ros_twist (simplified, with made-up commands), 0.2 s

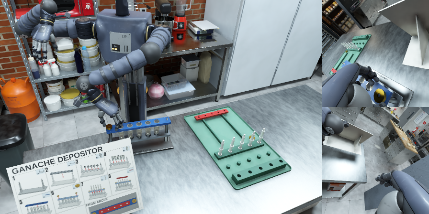R 379 -271 402, 0 0 -100, 100 0 0, 96, tips 15 -12 123, 21 106 124, 4 106 125, -13 107 122, -28 104 102. L 577 84 174, 0 0 -100, -10 -100 0, 47, tips 16 -16 124, 24 -78 125, 6 -78 125, -10 -40 66, -21 -39 59. Base. Camera 1350 443 914, -79 -13 -60, -18 98 2

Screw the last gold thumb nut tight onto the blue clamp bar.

right_twist: {linear: {x: 0.000, y: 0.000, z: 0.000}, angular: {x: 0.00, y: 0.00, z: 0.00}}
right_gripper: {position: 0.096}
right_thumb: {thumb_x: 0.000, thumb_y: 0.000, thumb_z: 0.000}
right_index: {index_x: 0.000, index_y: 0.000, index_z: 0.000}
right_middle: {middle_x: 0.000, middle_y: 0.000, middle_z: 0.000}
right_ring: {ring_x: 0.000, ring_y: 0.000, ring_z: 0.000}
right_little: {little_x: 0.000, little_y: 0.000, little_z: 0.000}
left_twist: {linear: {x: 0.000, y: 0.000, z: 0.000}, angular: {x: 0.00, y: 0.00, z: 0.00}}
left_gripper: {position: 0.046}
left_thumb: {thumb_x: 0.000, thumb_y: 0.000, thumb_z: 0.000}
left_index: {index_x: 0.000, index_y: 0.000, index_z: 0.000}
left_middle: {middle_x: 0.000, middle_y: 0.000, middle_z: 0.000}
left_ring: {ring_x: 0.000, ring_y: 0.000, ring_z: 0.000}
left_little: {little_x: 0.000, little_y: 0.000, little_z: 0.000}
cmd_vel: {linear: {x: 0.000, y: 0.000}, angular: {z: 0.00}}
